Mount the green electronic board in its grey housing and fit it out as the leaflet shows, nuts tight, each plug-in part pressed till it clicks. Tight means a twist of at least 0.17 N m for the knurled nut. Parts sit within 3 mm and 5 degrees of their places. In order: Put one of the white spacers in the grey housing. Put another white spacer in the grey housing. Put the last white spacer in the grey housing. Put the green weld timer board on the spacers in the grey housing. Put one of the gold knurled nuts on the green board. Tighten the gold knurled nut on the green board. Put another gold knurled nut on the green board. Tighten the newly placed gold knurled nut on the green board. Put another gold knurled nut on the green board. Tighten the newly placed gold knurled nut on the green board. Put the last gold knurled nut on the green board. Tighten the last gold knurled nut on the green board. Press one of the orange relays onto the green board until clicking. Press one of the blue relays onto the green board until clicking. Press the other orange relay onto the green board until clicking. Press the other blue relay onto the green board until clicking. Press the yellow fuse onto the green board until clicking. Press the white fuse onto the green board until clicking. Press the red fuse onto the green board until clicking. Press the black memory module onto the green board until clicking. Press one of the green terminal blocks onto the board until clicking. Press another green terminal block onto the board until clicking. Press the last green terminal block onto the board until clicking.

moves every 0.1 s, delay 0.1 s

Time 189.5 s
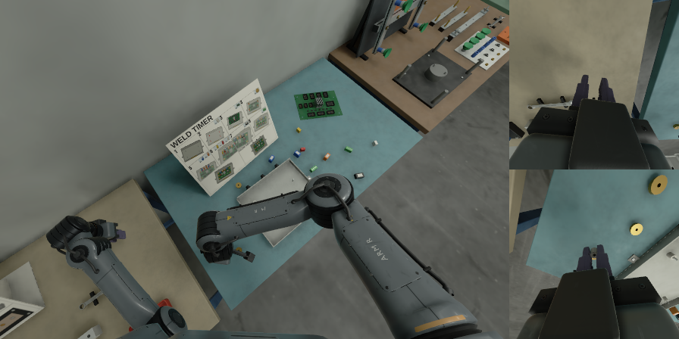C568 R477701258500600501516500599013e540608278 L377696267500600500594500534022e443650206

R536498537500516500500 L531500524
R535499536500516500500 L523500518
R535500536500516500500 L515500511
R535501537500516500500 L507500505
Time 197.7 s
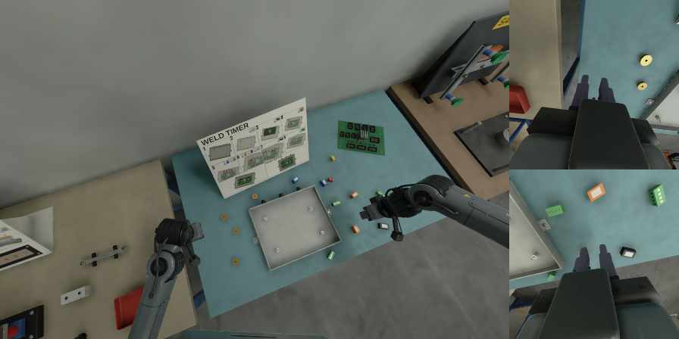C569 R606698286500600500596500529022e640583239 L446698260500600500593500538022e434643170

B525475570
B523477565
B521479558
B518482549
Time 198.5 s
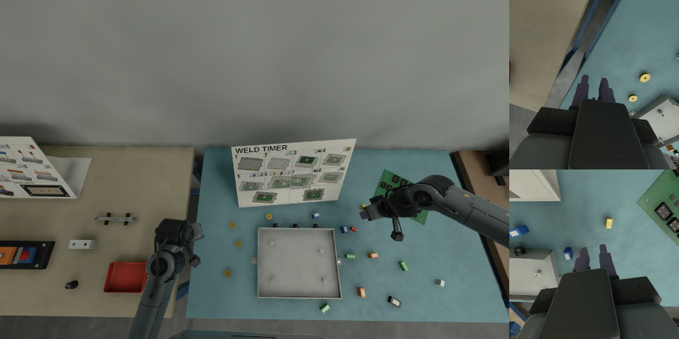C569 R604698284500600500596500527022e637583237 L443698261500600500593500536022e429643172

hold
hold
hold
hold
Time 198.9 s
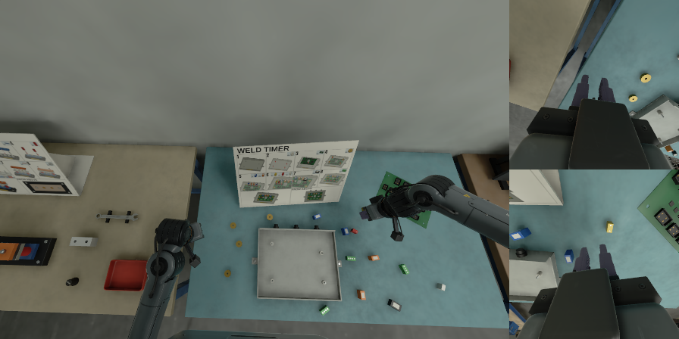C569 R604699283500600500596500527022e637583236 L443698261500600500593500536022e429643172

hold
hold
R510499504500504500528
R522498508500509500500
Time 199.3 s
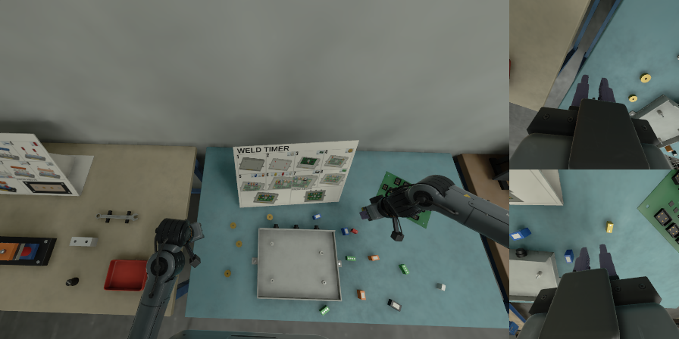C569 R604699283500600500596500527022e637583236 L443698261500600500593500536022e429643172

R534498512500514500500
R541499515500518500500
R544500516500519500500
R545500516500519500500
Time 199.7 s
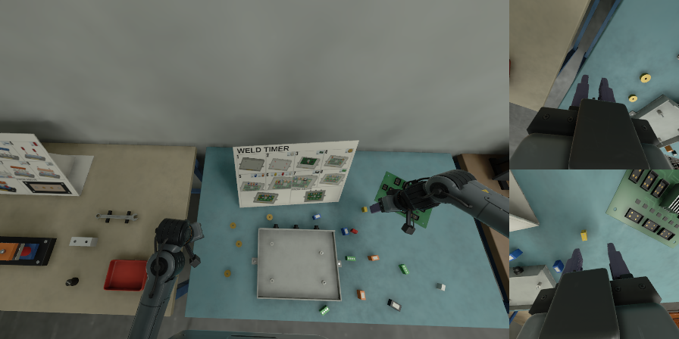C569 R617698288500600500600500507049e638582234 L443698261500600500593500536022e429643172

R544500516500519500500
R544500517500519500500
R545501517500519499500e493504515
R543504516501518499500e491505519
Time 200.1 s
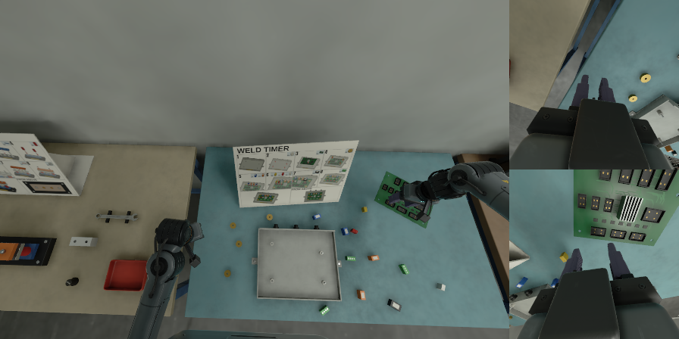C569 R640698296499600499596500474050e636584237 L443698261500600500593500536022e429643172

R540508515501517500500e487512520
R536513513500515500500e482519525
R525516509500511499500
R514516505500506499500
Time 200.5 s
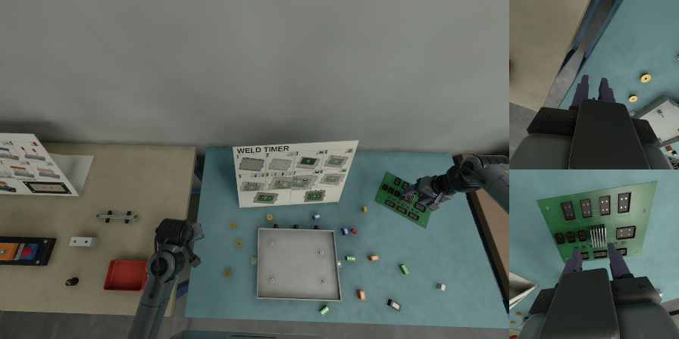C569 R655702302499600500588501453050e630589247 L444699261500600500593500536022e429643172

R507511501
R502504501
hold
hold
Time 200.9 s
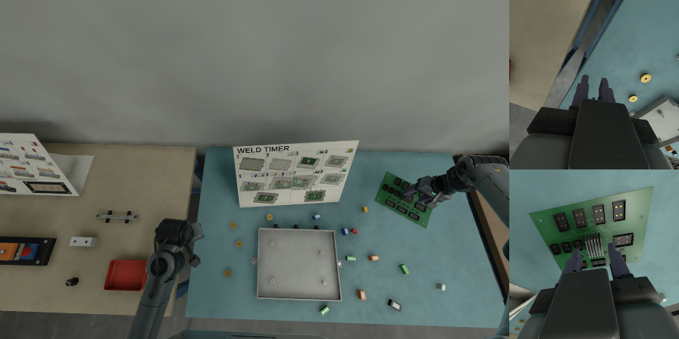C569 R659706304500600500585500448050e625594252 L443698261500600500593500536022e429643172

R500508500
R501515500500501500487
R500517499
R500514499
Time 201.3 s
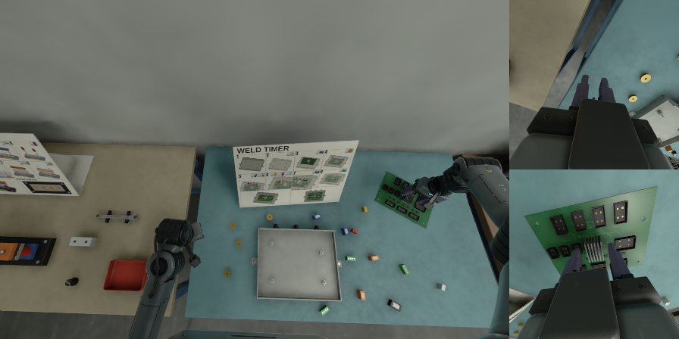C569 R659710304500600500585500447050e623597254 L443698261500600500593500536022e429643172

R501508500
R501503500
R501500500
R500500500500500500481
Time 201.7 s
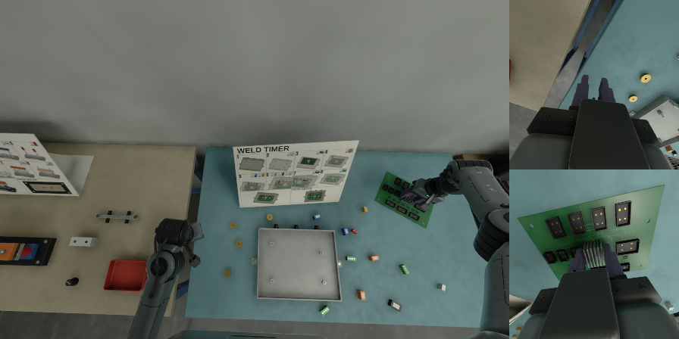C569 R659713304500600500585500447037e619601256 L443698261500600500593500536022e429643172

hold
hold
R500500500
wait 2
R499490499
R496480496500499500500
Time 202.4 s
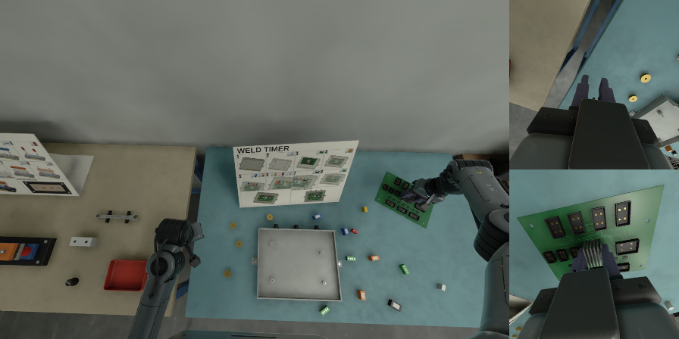C569 R659713304500600500585500447030e619601256 L443698261500600500593500536022e429643172

R490474489500498500500
R481473482500497500500
R472476476500496501500
R464483470500495501500
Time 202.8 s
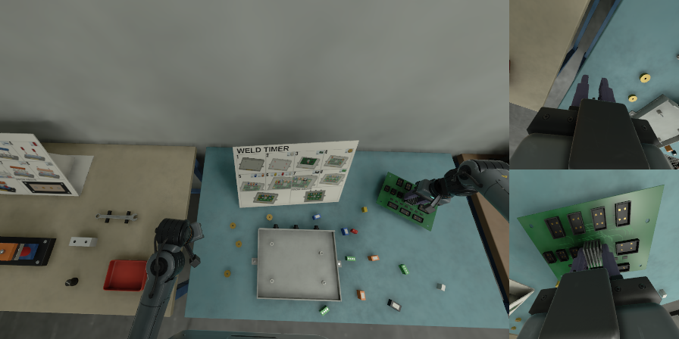C569 R654703299501600500586499450030e632589243 L444698261500600500593500536022e429643172

R459491466500494501500
R457497465500494501500
R457500466500494501500
R456500467500494501500
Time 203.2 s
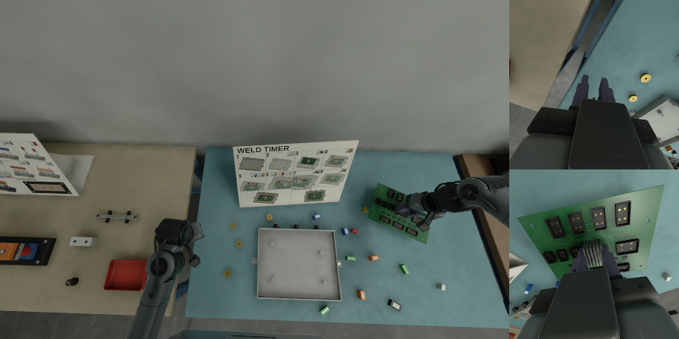C569 R638698285501600500590500457030e640581227 L443698261500600500593500536022e429643172

R456500468499494501500
R456500470499494500500
R455500472500494500500
R454500473500494501500
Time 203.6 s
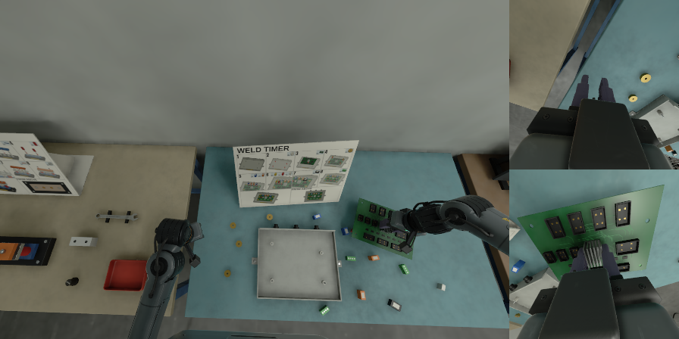C569 R618698270501600500594499466030e642579220 L443698261500600500593500536022e429643172

R454500474500494501500
R453499477500494500500
R451499478499494500500
R450500480499494501500
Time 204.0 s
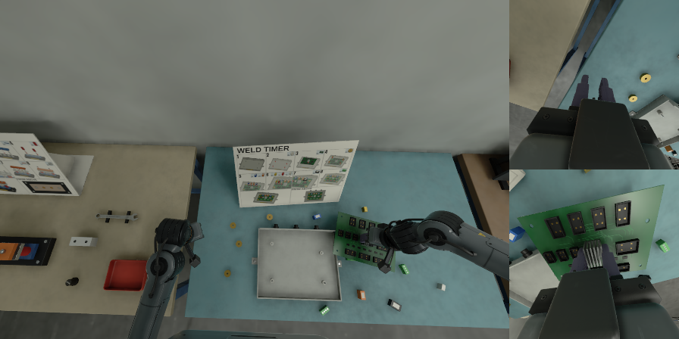C569 R601698260500600500596500473030e641581220 L443698261500600500593500536022e429643172

R450500481500494501500e490518522
R450500482500494500500
R449499485500494500500
R448500484499494500500
